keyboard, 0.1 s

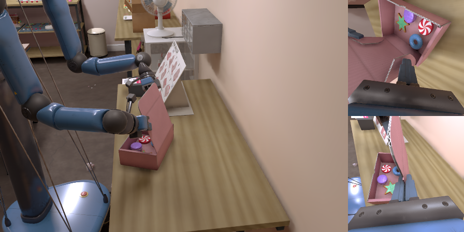R -106 627 1022, 36 55 75, 93 -30 -22, 7. L -87 657 1233, 25 70 -67, 19 64 74, 0. Base. Camera 1569, 0 50 87, 100 1 0

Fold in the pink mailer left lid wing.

R> a7 f4 w2 k1 l4 x2 L> a4 f5 w1
